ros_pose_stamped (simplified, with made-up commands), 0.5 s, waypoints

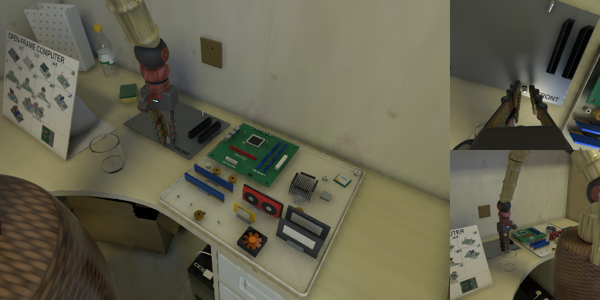R 591 -37 813, 1 0 -100, -1 -100 0, 19. Base. Camera -2 -407 1379, 70 21 -68, 29 -96 0
pose: {position: {x: 0.5913, y: -0.0370, z: 0.8134}, orientation: {x: -1.000, y: 0.005, z: -0.004, w: 0.002}}
gripper: {position: 0.0193}
base: {forward: 0.0000, left: 0.0000, turn_left: 0.000}

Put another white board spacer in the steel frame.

pose: {position: {x: 0.5850, y: -0.0914, z: 0.8705}, orientation: {x: -1.000, y: 0.029, z: 0.003, w: 0.001}}
gripper: {position: 0.0223}
base: {forward: -0.0002, left: 0.0000, turn_left: 0.000}
